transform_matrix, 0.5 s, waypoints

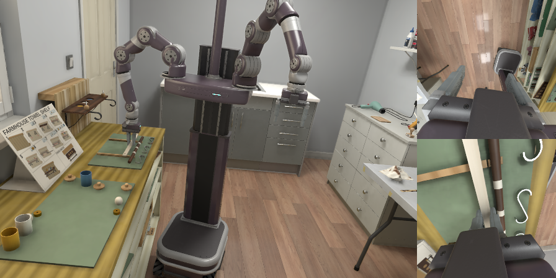R 79 -413 44, 1 -1 -100, -26 96 -1, 18. L 338 414 405, 0 0 -100, 0 -100 0, 94. Base. Camera 1524 352 739, -91 -20 -37, -25 96 10
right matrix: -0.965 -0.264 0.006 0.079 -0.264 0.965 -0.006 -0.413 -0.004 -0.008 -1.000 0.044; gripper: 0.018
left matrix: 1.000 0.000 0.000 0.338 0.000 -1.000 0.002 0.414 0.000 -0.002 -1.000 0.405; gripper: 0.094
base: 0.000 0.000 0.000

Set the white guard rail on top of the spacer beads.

right matrix: -0.977 -0.212 0.001 0.025 -0.212 0.977 -0.003 -0.545 -0.001 -0.003 -1.000 0.186; gripper: 0.000
left matrix: 1.000 0.000 0.000 0.337 0.000 -1.000 0.002 0.414 0.000 -0.002 -1.000 0.405
